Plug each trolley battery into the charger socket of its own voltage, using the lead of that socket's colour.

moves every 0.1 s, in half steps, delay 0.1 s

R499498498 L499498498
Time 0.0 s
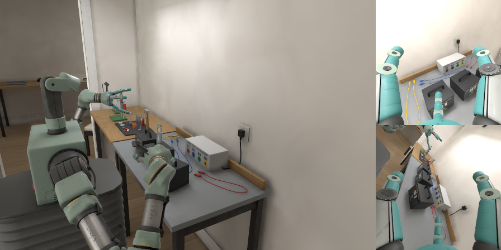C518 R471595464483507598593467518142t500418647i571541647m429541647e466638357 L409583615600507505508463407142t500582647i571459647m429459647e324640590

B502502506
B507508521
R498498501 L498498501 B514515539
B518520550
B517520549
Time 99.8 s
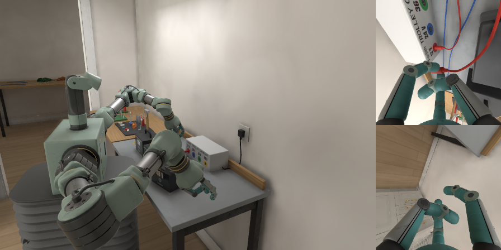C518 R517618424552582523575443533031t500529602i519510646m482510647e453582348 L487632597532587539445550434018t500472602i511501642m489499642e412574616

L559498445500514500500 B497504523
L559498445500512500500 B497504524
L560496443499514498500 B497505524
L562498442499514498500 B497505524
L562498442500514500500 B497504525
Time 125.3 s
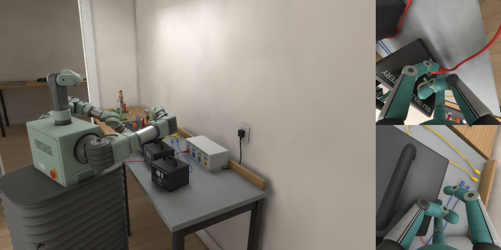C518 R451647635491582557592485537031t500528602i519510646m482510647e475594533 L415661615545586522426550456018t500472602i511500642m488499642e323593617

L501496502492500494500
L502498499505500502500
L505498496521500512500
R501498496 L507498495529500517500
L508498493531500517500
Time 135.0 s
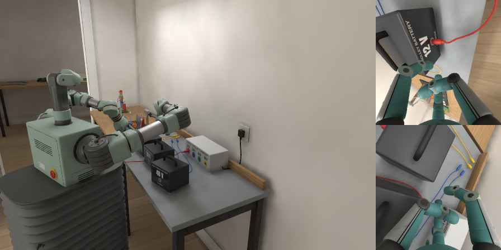C518 R463633611498584554584472546032t500529602i518511647m482511647e491579513 L406642620530587539450549429031t500472602i518490646m481489647e321580615

R550478383497486480500 L466458525496446499500
R551478385497486480500 L469460526496446499500
R550480383495486480500 L470464530496446501500
R551480385495486479500 L471466533496446501500
R551478385495486479500 L475470538498446501500
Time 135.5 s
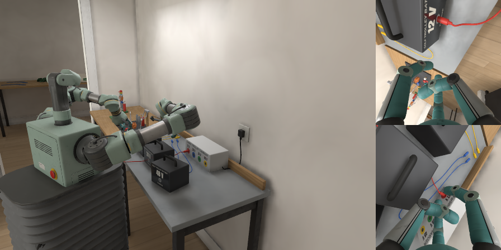C518 R473629589505585553575462554032t500529602i518511647m482511647e500573493 L400634625515588545478547414031t500472602i518490646m481489647e322574614

R551478385496486478500 L476472540498446501500
R551478385497486480500 L477476544498446501500
R551480385497486480500 L478476546498446501500
R551480385495488480500 L481480549496446501500
R549478385495488479500 L484482552496446499500
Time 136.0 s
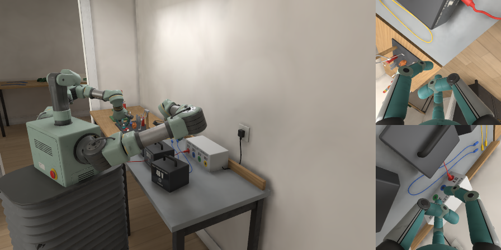C518 R484626567512585552563453562032t500528602i518511647m482511647e505570471 L395630634498589545510545411031t500472603i518490646m481489647e326570613

R549478385495488479500 L486486556496446499500
R549478385496486478500 L485488560498446501500
R549480385496486478500 L485490560498446501500
R549480385497486480500 L485490560498446501500
R546480390495486480500 L485490560498446501500
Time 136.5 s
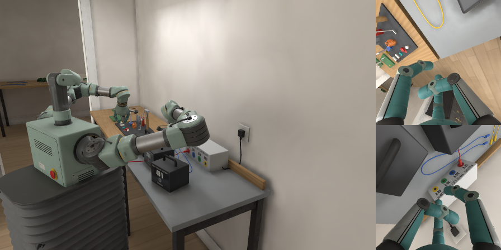C518 R494622545520584551551447568032t500529602i518511647m482511647e505573448 L392627645482590539541543419031t500472602i518490646m481489647e332569612

R543482398496488482500 L485488560498446501500
R535484418497490484500 L485488560498448501500
R525488438498494488500 L486490558497450499500
R514492461497496492500 L487492549497458499500
L490494537497468499500
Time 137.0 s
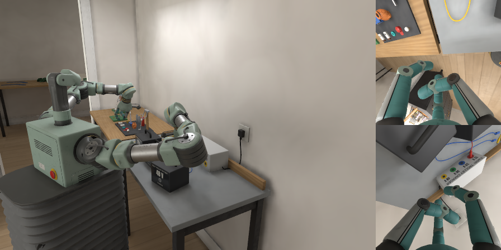C518 R503619527525582552539443572032t500529602i518511647m482511647e502581428 L389625656470591529566542438031t500472602i518490646m481489647e341569612

L493494522500480500500
hold
L497496503
hold
hold
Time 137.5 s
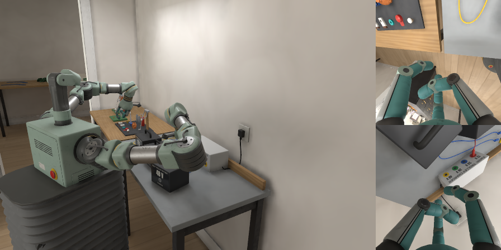C518 R504619524526582551537443573032t500528602i518511647m482511647e501582426 L388625661466591523575541448031t500472603i518490646m481489647e346570611

hold
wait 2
R496496501 L496498499
L494498502
hold
R496498501
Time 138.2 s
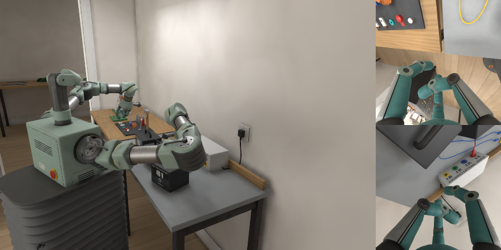C518 R503618525526582551537443573032t500529602i518511647m482511647e501582426 L388625661466591523575541448031t500472603i518490646m481489647e346570611

hold
hold
hold
R497496499 B500500499
B501504494
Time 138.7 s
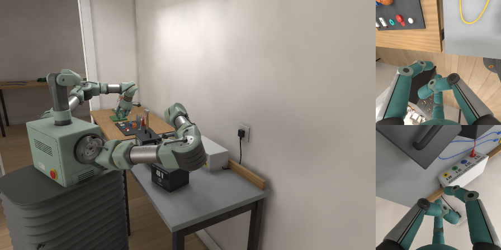C518 R503619525526582551537443573032t500528602i518511647m482511647e502582426 L388625661466591523575541448031t500472603i518490646m481489647e346570612

B502510483
B504518470
L494502502 B505526458
B507533447
B508537438
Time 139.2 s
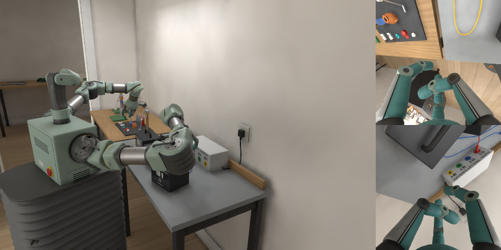C518 R501619518531582548544443569032t500529602i518511647m482511647e492582422 L399625665468591527569541441031t500472602i518490646m481489647e352570618

B510541431
B511545426
B512547422
B512547421
B511547422
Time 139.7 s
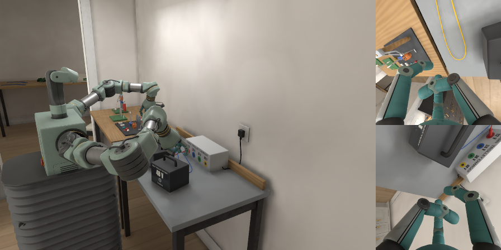C518 R491618502542582538561443555032t500529602i518511647m482511647e458582411 L432625670477591534551541425031t500472602i518490646m481489647e373570637

B511545425
B510542430
B509538437
B507533446
B506526456
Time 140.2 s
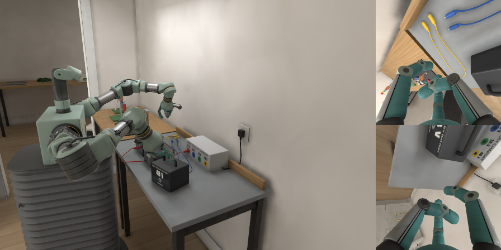C518 R478618489551582526573443538032t500528602i518511647m482511647e422582409 L463625667486591538531541414031t500472603i518490646m481489647e399570650

B504519467
B502512480
B501505492
hold
hold
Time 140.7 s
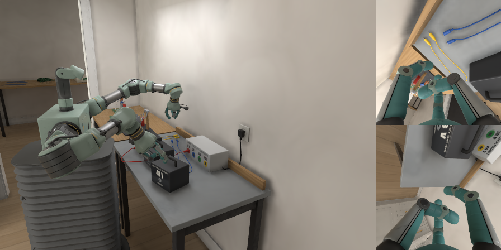C518 R473618486553582522576443531032t500528602i518511647m482511647e407582411 L473625664489591540523541412031t500472603i518490646m481489647e410570653

hold
hold
hold
L501512502
L507530502
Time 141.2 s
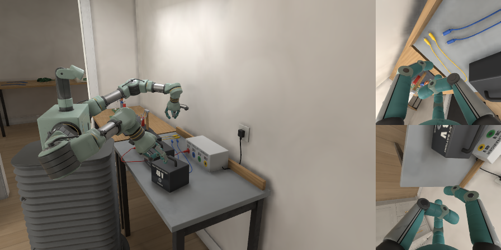C518 R473618485553582522576443531032t500529602i518511647m482511647e408582411 L474625664489591540523541412031t500472602i518490646m481489647e410570653

L516560503500502500500
L523586505
L528606507500504500500
L530616508
L530618508499504498500
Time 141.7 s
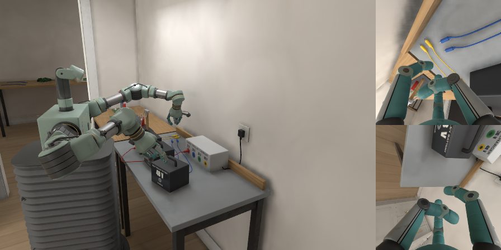C518 R473618485553582522576443531032t500529602i518511647m482511647e408582411 L478639665489591540522541412031t500472602i518490646m481489647e413577652

L527614505
L518596504
L510572503
L503542501
hold
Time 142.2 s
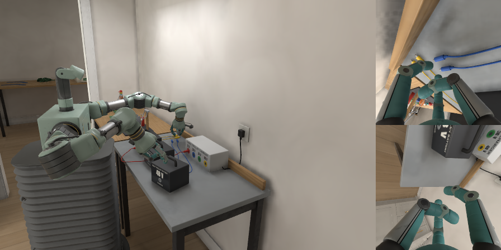C518 R473618485553582522576443531032t500528602i518511647m482511647e408582411 L482658666490591540521541411031t500472603i518490646m481489647e418591650

L496506501
hold
L496500501
hold
L498500501
L496510501
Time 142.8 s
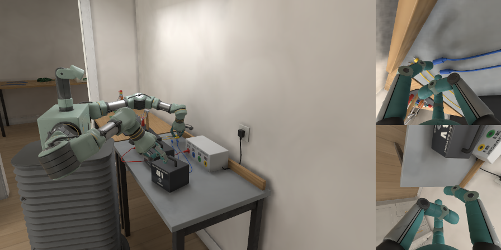C518 R473618485553582522576443531032t500529602i518511647m482511647e408582411 L482660666491591540521541411031t500472602i518490646m481489647e419593650

L496524501
L496532501
L496536501
L496534501
L496532501
